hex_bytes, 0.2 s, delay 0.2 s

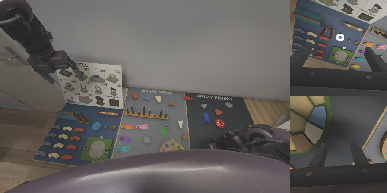R 336 647 101, -2 100 6, -96 0 -28, 48. L -338 359 329, 0 100 0, 99 0 14, 110. Base. Head -8 56. Camera 704, 0 83 56, 100 0 0

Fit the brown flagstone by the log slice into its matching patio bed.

63D87B8167E184F3D990A800800800800800800000800800800800800
